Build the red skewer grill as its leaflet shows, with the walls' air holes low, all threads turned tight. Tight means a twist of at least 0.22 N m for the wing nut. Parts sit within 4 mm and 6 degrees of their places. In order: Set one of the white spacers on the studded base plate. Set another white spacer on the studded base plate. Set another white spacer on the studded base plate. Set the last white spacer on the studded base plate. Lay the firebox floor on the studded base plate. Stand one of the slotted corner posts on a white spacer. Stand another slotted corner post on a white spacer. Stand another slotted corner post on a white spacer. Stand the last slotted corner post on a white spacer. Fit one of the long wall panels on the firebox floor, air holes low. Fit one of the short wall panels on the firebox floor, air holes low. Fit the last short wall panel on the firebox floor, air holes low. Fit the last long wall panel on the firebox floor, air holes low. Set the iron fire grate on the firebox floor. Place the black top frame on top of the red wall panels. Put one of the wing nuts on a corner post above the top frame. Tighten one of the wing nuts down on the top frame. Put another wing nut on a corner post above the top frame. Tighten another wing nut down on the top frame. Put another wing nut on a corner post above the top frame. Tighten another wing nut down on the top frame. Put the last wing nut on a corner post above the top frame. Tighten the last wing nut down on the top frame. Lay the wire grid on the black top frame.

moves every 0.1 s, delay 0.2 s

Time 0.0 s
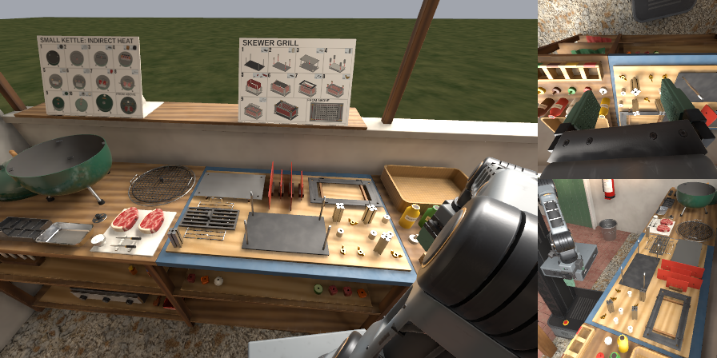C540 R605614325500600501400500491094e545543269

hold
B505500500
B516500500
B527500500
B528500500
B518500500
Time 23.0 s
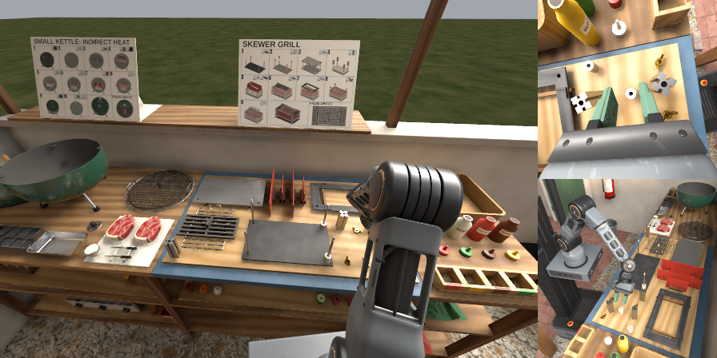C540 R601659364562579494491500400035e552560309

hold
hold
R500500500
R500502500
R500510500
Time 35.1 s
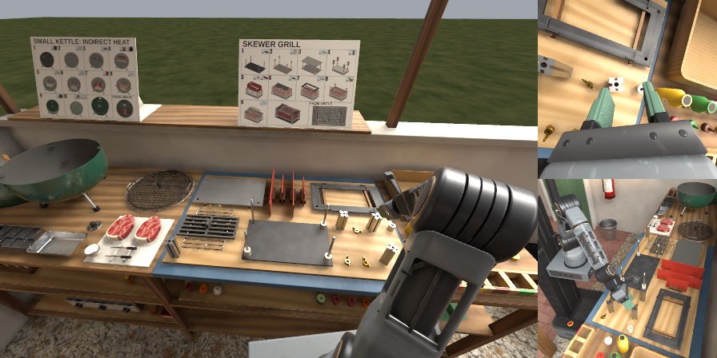C540 R610645382508579560594474521045e564556297

R530534510503521518500
R518535506502513510500
R506530502501505503500
R500517500
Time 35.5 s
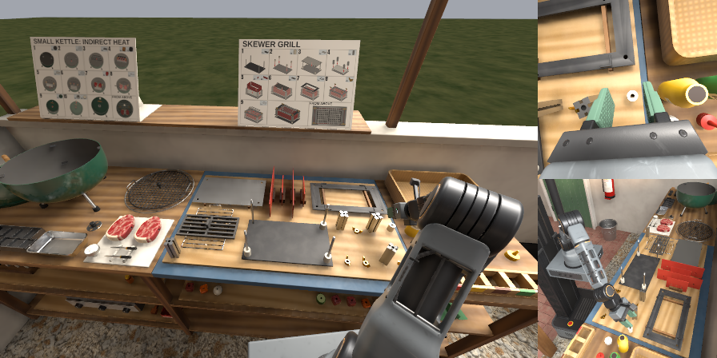C540 R622659386505578562600500492045e575567305

R499506500
hold
hold
R499509500
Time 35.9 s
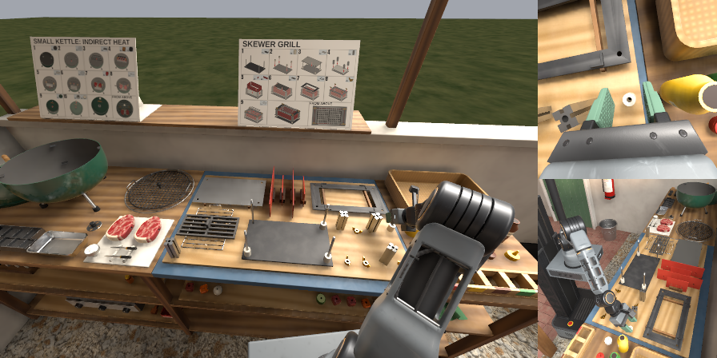C540 R622663386506578562600500491045e576569306

R499519500
R499523500
R500521500
R500513499
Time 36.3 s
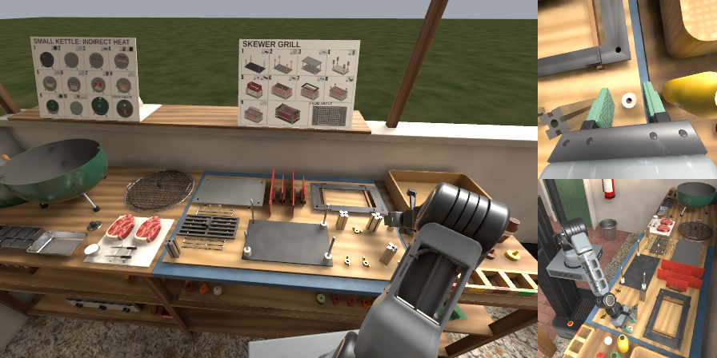C540 R622669386506578562600500491045e578573308

hold
hold
R500500500500500500460
R500501500500500500460
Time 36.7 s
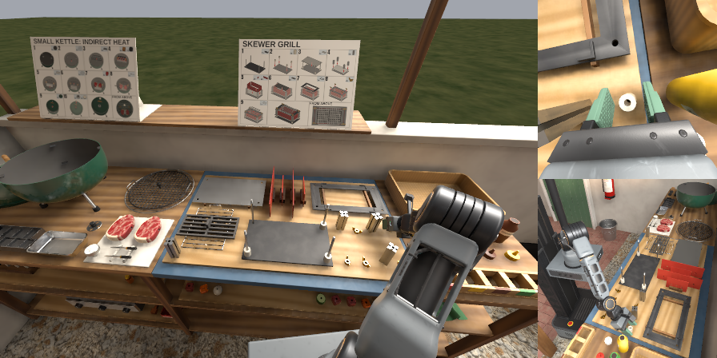C540 R622673386506578562600499491045e579574309

R500500500500500500460
R500500500500500500460
R500500500500499500466
hold
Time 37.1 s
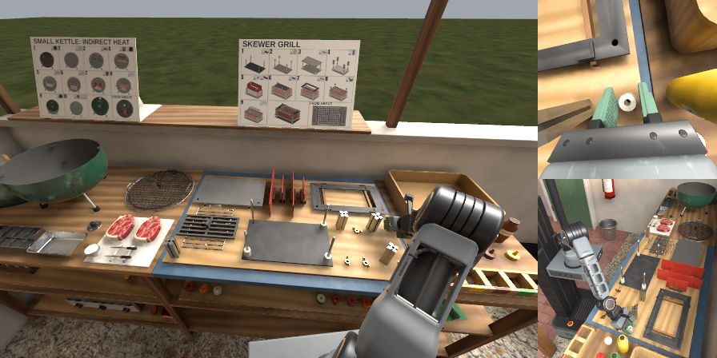C540 R622673386506578562600499491024e579575309

R500500500500500500500
hold
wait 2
R500487500
R500474500
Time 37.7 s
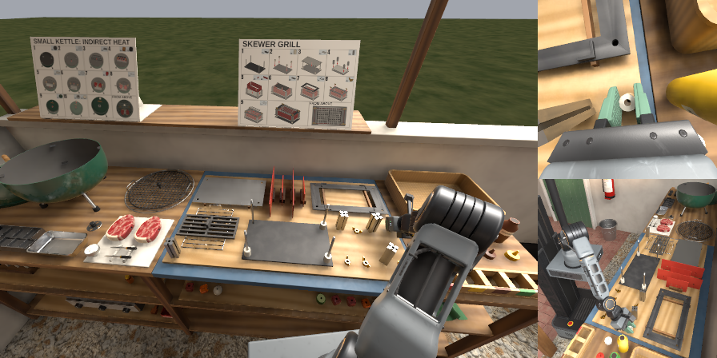C540 R622673386506578562600499492021e579575309

R499463500
R497458500
R486455501499497500500
R471456501498494500500
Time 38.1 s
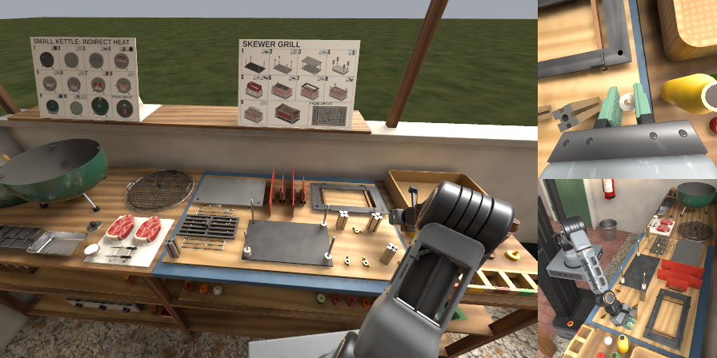C540 R621659386506578562600499492021e575567305

R457462502498491500500
R448470502497489500500
R444476502497488499500
R441480502497487500500
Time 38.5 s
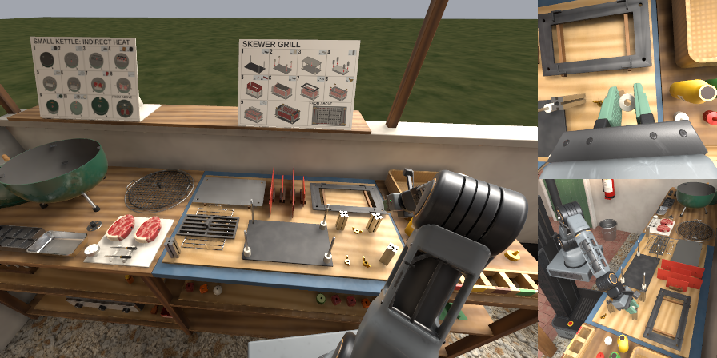C540 R605642387499580560600499504021e564556299

R440483503497487500500
R439485503498487500500
R438486502498486500500
R439487502499486501500
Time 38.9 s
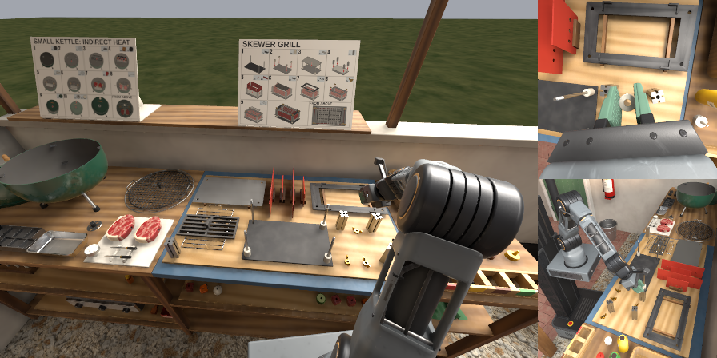C540 R579634388489582555598498522021e553550294

R439489503499486501500
R439490503499487501500
R438491502499487501500
R438492502500486501500
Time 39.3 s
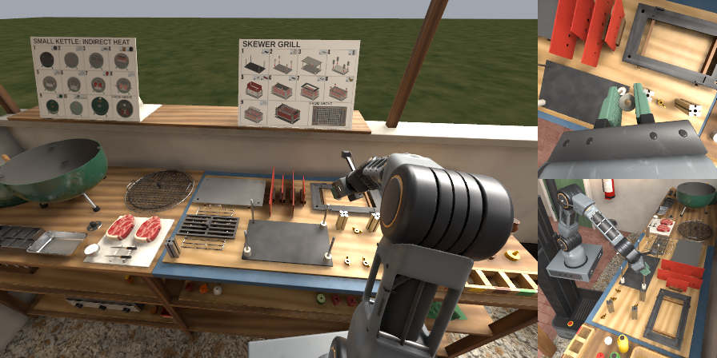C540 R553629389478583551591499541021e545548291

R438492502501486502500
R438493502501486502500
R438495502501486502500
R438497503502486502500
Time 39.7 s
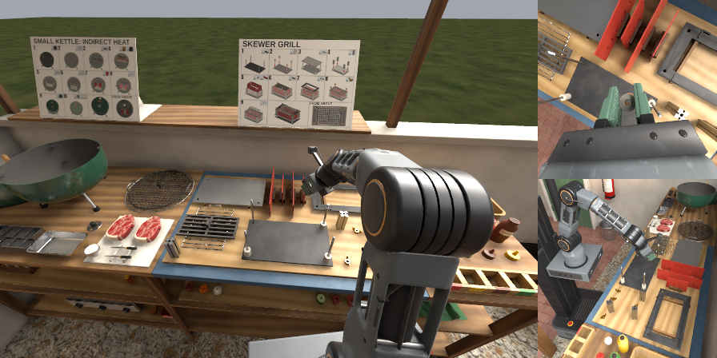C540 R526626389467583545581500558021e538547291

R438498503502487503500
R438500503502487503500
R439505503503487503500
R443510503503488502500
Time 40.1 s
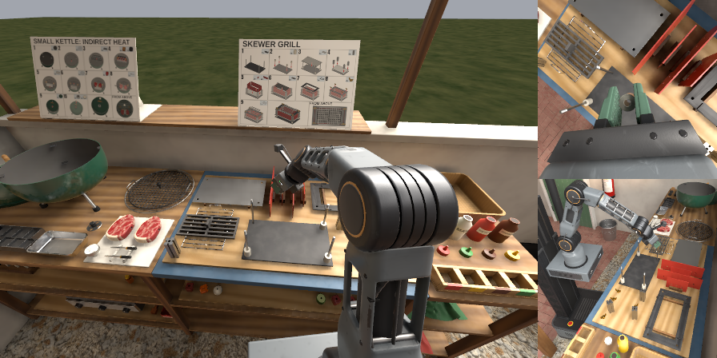C540 R499625390456581540568501573021e532549294

R459516501502491502500
R476519501501495502500
R490513501501498501500
hold
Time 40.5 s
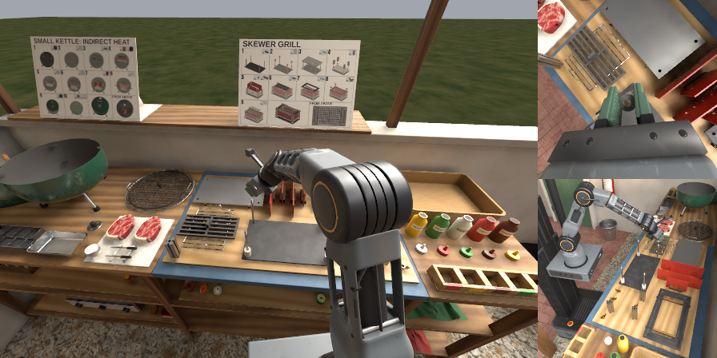C540 R481631391449578536558500582021e526553300

hold
hold
R500500501
hold
R500503500
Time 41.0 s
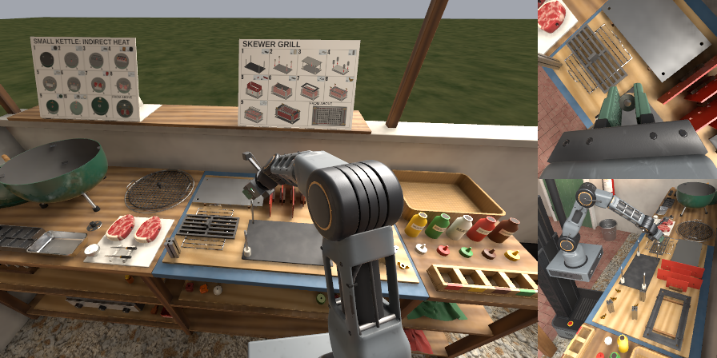C540 R480632391449578536557499582021e526553301

R501508501500500501500
R501511501
R501510501
R501514500
R501522500
